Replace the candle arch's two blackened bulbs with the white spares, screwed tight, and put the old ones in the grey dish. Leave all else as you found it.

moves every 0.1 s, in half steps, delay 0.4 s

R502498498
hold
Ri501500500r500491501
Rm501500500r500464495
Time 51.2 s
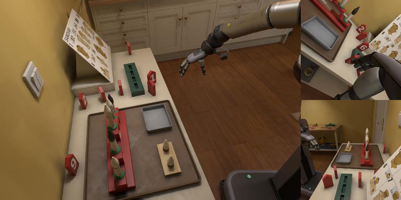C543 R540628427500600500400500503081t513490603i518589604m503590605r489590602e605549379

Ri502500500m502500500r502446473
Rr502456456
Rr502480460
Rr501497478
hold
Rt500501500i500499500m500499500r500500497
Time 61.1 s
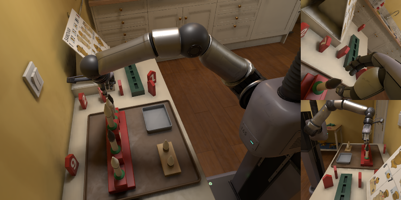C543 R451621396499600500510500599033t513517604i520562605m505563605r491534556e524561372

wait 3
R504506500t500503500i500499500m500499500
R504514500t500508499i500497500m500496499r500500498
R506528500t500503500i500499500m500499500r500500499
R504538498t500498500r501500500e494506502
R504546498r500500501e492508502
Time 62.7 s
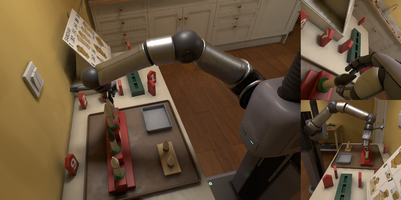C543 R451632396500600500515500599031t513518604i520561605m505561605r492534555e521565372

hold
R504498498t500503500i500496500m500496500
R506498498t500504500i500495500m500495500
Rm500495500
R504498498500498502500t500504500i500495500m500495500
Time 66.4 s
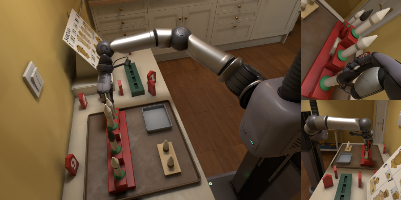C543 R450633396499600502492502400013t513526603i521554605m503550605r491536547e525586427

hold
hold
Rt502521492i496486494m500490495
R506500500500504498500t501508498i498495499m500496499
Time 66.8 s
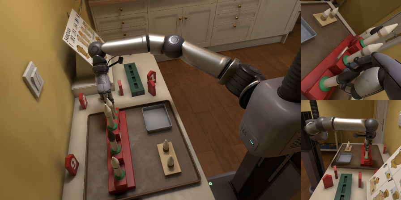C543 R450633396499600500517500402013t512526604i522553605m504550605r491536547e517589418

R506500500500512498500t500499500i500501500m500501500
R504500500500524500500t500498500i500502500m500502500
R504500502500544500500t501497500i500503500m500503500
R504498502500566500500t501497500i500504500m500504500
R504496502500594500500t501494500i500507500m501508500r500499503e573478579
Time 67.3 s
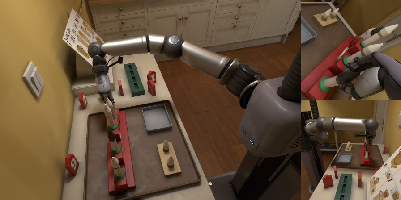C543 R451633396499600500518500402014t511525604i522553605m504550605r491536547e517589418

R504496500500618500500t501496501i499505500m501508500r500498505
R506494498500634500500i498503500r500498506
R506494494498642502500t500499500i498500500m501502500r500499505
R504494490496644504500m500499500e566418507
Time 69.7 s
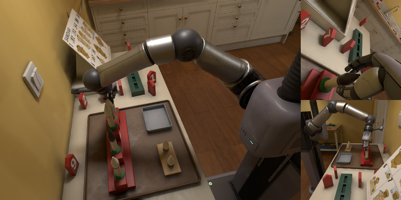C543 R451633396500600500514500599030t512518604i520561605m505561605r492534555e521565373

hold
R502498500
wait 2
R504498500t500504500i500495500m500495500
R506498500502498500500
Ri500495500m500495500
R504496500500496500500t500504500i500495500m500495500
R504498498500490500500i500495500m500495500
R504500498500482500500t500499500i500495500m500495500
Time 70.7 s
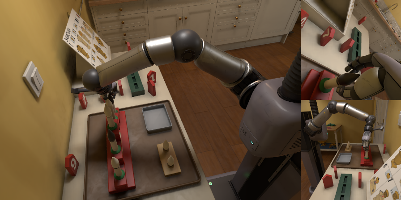C543 R451633396500600500515500599029t512518604i520560605m505560605r492534555e521565373

R504502498500464500500i500499500m500495500
R502502498500446500500t500504499i499497499m500499499e528464514
R502502496500418500500t501511498i499495498m500498498r500500499
R502500496500394500500t501515496i499492497m500495497r500500497
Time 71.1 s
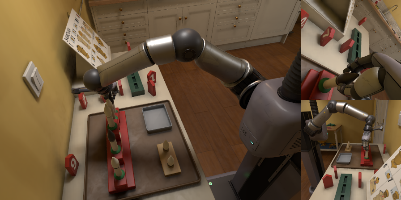C543 R451633396500600500513500599019t513522604i520554606m505553605r492534555e521565373

R504498498500374500500
R504498498500362500500i499492498m499494498e561444585
R504498498500356500500t501513497r500500498
R504498498500352500500r500500498
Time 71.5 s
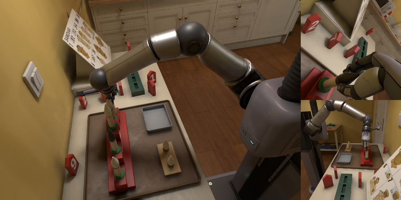C543 R452633396500600500489500599017t513522604i520552606m505551605r492534555e525560375

R506500498500350500500i498491497m500495498r500500498
R504500496500350500500
R504500496500352500500t500511497i498489496r500500498
R502500496500354500500e508670718
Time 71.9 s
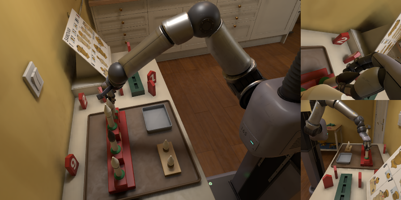C543 R451633396500600500429500570015t513523604i521553606m505550605r492534552e534551385

R502498500498356502500
R502498506498358500500i498491497r500501498
R502498510498356500500
R502498508498354500500t503513496
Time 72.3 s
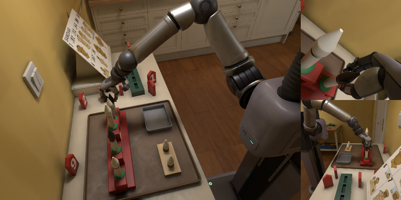C543 R452633396501600501400501499015t512525604i521553606m505551605r492534550e539556416

R502498506496356500500
R500500504494364500500i498490497r500501499
R500500500494384500500
R502500496496408500500
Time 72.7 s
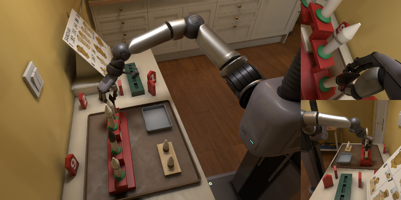C543 R451633395501600502428502431015t512524604i521552605m505550605r492535548e536580435

R502500496496440500500
R502500498498466498500
R502500498
hold
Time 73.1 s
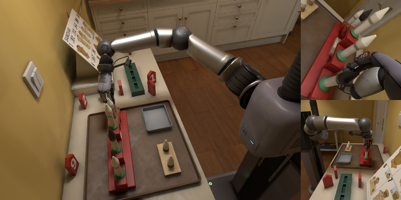C543 R451633396500600502491502400015t514525604i521554606m505550605r492535547e524586426

hold
Rt499512497i497489497r500501500
Rt499510497i498491497m500497498
R502498500502506500500t500504499i499496499m500499499r500500501
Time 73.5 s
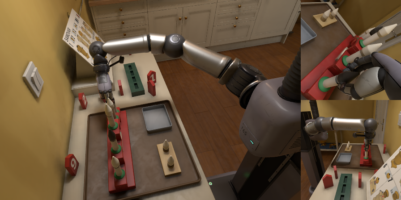C543 R451633396500600500517500401015t514524604i521553606m505550605r492536547e518589419

R502500500500512500500t501500500i501501500m500501500r500499500
R502498500500532500500t501498500i500502500m500502500
R502500502500554500500t500497500i500503500m500503500
R502498502502586502500t500496500i500504500m500504500
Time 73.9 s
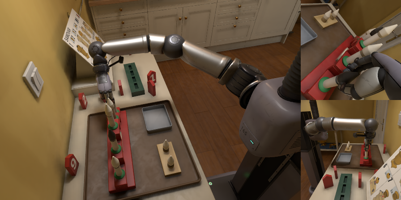C543 R451633396500600500518500402015t513524604i520553606m505550604r492536547e517589419

R504496502502614502500t500495500i500506499m500508500r500499503e587476587
R506494498500634502500t500498500r500498505
R506494496498642502500i499502500m500505501r500498505
R504494492496642504500t499500500r500499505
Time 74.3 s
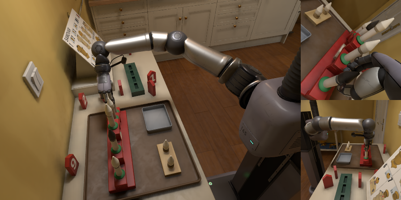C543 R451633396500600501500501400021t513521604i521556606m505553604r492535547e520588422

R502496488496638504500r500500504
R502496488496636504500e533360418
R504494494496636504500
R504494500498640504500
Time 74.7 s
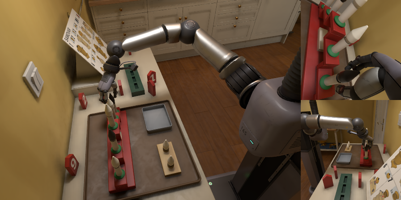C543 R452633397501600503437503423030t513518604i520561605m505560605r492533551e533583434

R502494504498646504500r500500501
R500494504500650504500
R498494500502652504500e464476296
R496494498502652504500
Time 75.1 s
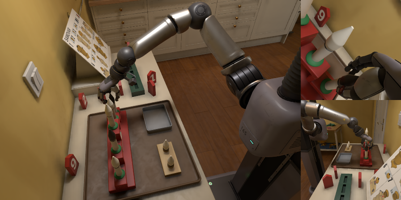C543 R452633395502600501402502483030t513518604i520561606m505561605r492533555e539565426

R498496496502650504500
R498498494502644504500
R500500494502634502500e435568435
R502500494502614500500
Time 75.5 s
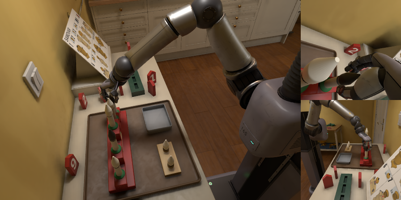C543 R452633396502600500418501557030t512518604i520561606m505561605r492533556e536550393

R504500496500590500500
R504498498500564500500
hold
hold
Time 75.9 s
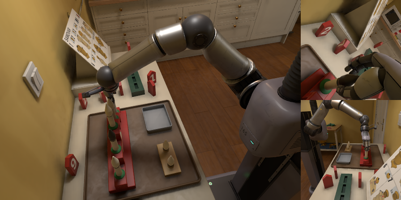C543 R451632396500600500480500598030t512518604i520561606m505561605r492533556e528557375

hold
R502498498500502500500
hold
hold
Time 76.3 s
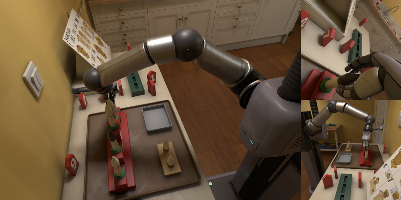C543 R451632396500600500513500599030t512518604i520561606m505561605r492533556e521564373

hold
R506498502t500504500i500494500m501495500
R510498504500498500500
R510498504t500504501i500494500m500494500
R508498502500496500500t500504501i500494500m500494500
R506500500500490500500t500504500i500494500m500494500
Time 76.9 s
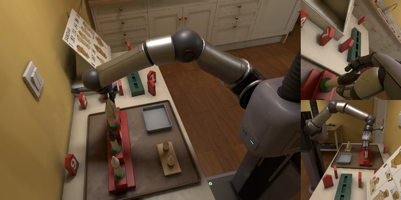C543 R451633396500600500515500599030t512518604i520560606m505560605r492533556e521565373

R504500498500482500500t500500499i500494500m500494500
R504502496500464500500t500505499i499497499m500498499
R502502496500446500500t500511497i499495498m500497498r500500499
R502502496500418500500t500517496i498493497m499496497r500500497
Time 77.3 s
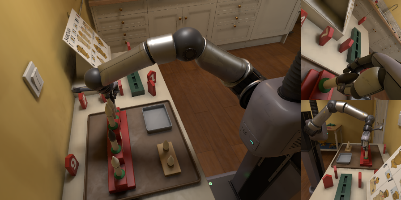C543 R452632397500600500514500599019t513522605i520553606m505553606r492533556e521564373

R504500496500394500500t500518495i499492497m499494497e556442536
R504500498500374500500t501516495
R506500498500362500500i499491497r500500498
R506500498500354500500i498491497r500500498e555458617
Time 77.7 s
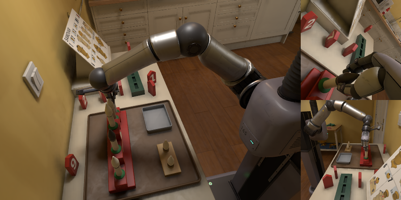C543 R452633397500600500495500600017t513523605i520552606m506551605r492533555e524561373

R506500498500352500500
R506500498500352500500t500515496r500500498
R506500500500354500500
R504502498500356502500t499514496i498489496r500500498
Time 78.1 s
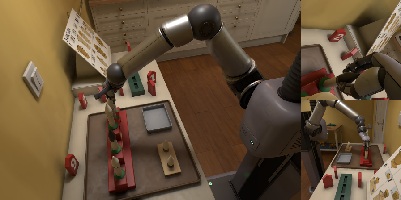C543 R452633397500600500436500577015t513524604i521552606m505551605r492534552e532552380

R502502500500356502500
R502500502500356502500
R502500504498356500500t502513496i498490497m501491497r500501499
R504500506498356500500
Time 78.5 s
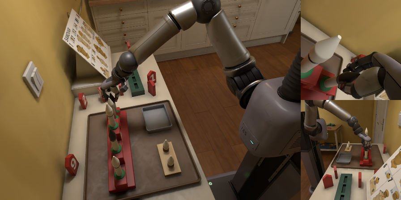C543 R453633396501600500401501510015t513525604i521553606m504552605r492534550e539551405

R502500506496354500500
R504500504496356500500
R502500502496362500500t503514496m499492497r500501499
R504500500496380500500
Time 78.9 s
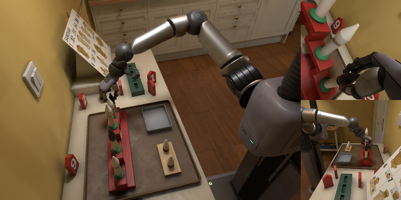C543 R452633396501600502420502440015t511524604i521552605m505552605r492534548e539574433

R504500500496404498500
R504500500496436498500
R504500500498464498500
hold
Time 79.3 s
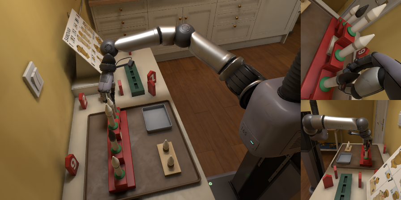C543 R452633396500600502482502402016t512525604i521553606m505552605r492535548e528584430

hold
hold
hold
R504500500500506500500t501513496m500494497r500501500
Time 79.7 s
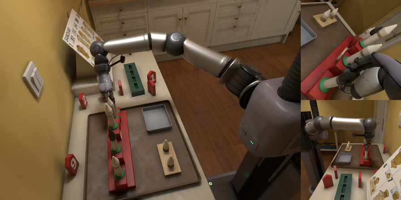C543 R452633396499600500516500401015t513524604i521553606m505552605r492535547e519588421

R504500500500516500500t500506499i499496499m500497499
R504500502500538500500t500499500i500501500m500501500r500499500
R504500502500562500500t500498500i500502500m500502500r500499500
R504500504500592500500t501497500i500503500m500503500e571482577
R504498504500620500500t501496500i500504500m500503500
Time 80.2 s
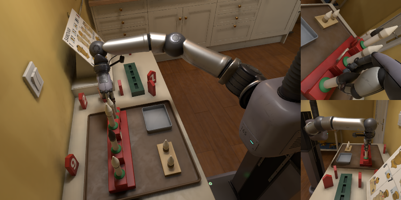C543 R452633396500600500517500402015t513524604i521553606m505552605r492536547e519588420

R504496500500638500500t500495500i500507500m500506500r500499503
R504496496498646502500t500497500i499506499m500505499r500499505e586454551
R504494492496646504500m501504499r500500505
R504494490496644504500i499500500m501501500r500500505
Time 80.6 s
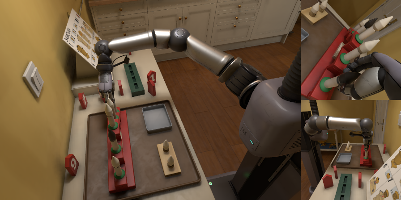C543 R452633397500600501491501400021t512522605i521555606m505555606r492535547e525586427

R502494490496642504500
R502494496498644504500i500498500m500499500e509340340
R502494500498646504500r500500501
R502494502498648504500
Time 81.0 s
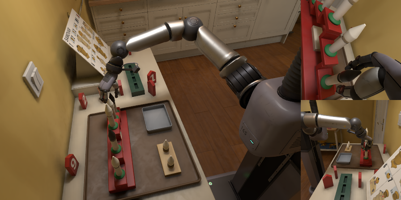C543 R453633397501600503427503432031t513518605i520562605m505561605r492534552e537579436

R500494502500650506500
R498496500502652504500e458488316
R496496496502652504500
R498496494502650504500
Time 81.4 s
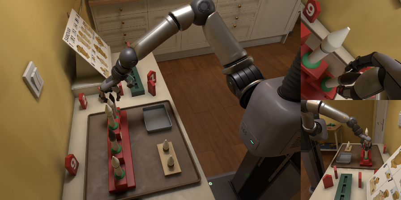C543 R453633396502600501400502500031t513518605i520561605m506561605r492534555e540557417

R500498494502640502500
R500498494502628502500e434566443
R502500494500604500500
R502500496500580500500
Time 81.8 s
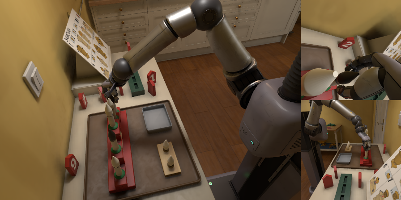C543 R453632397501600500430501571030t513518605i520560605m505561605r492534555e534551387

R504500498500552500500
hold
R504498498
hold
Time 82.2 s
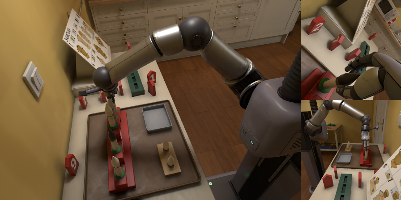C543 R452632396500600500493500600030t513518605i520560605m505561605r492534555e525560376

hold
hold
Rt500505500i500495500m500495500
R504498500
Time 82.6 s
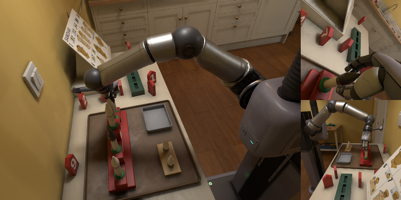C543 R452632396500600500515500599030t513518605i520560605m505561605r492534555e521564375

R504498500500498500500t500505500i500495500m500495500
R504498500500496500500t500505500i500495500m500495500
R502498500500490500500t500499500i500495500m500495500
R502500500500482500500t500499500i500495500m500495500
R502500498500464500500i500501500m500497500
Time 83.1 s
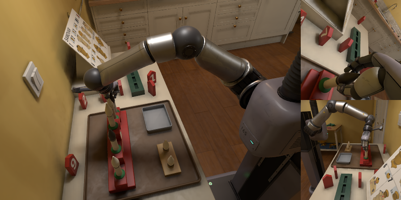C543 R452632396500600500515500599022t513522605i520556605m505557605r492534555e521564375

R502502496500446500500t500509498i499498499m500499499
R502500496500418500500t501515496i499496498m500498498r500500498
R504500496500396500500t501516496i499494498m500497498e556442538
R504498498500376500500t500511498r500500498
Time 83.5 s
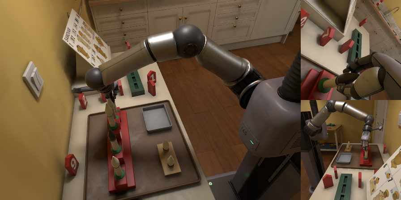C543 R453632397500600500510500600019t513521605i520552606m505552605r492534555e522563375

R504498500500362500500r500500498
R504498500500354500500t500512496i499493498m500496498r500500498e559462617
R504500498500352500500t500514496m499495498r500500498
R504500498500350500500t500515495i499492498r500500498
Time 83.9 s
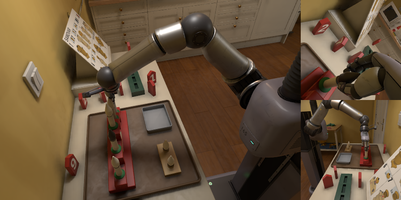C543 R452633397500600500468500595016t513524604i520553605m505552605r492534553e528557377

R504500498500350500500t500514496r500500498
R504500498498352502500t500513496i498491497m500494498r500500498
R502500500498356502500i498490497r500501498e510668714
R502498502498358502500
